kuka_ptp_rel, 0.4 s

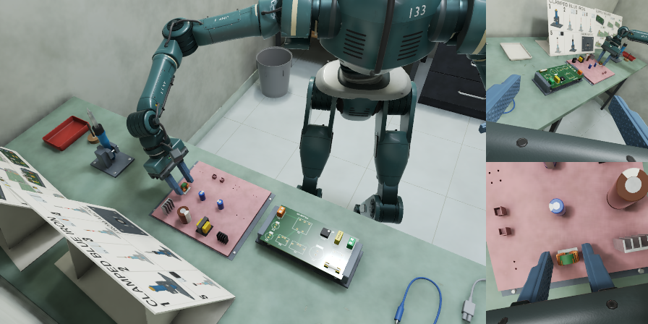R joints 48 80 -58 83 -76 73 -74, 427 -475 815, 11 32 -94, 95 -33 0, 37. L joints 18 28 20 118 -82 91 -30, 423 218 1039, 37 -90 -24, -91 -40 10, 110. Torso joints 337. Base. Camera 970 -136 1562, -64 -19 -74, -20 98 -8

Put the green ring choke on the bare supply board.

R: PTP_REL {A1 -0.16, A2 -0.18, A3 -0.09, A4 -0.20, A5 -0.02, A6 -0.19, A7 -0.16}
R: GRIP(0.0)
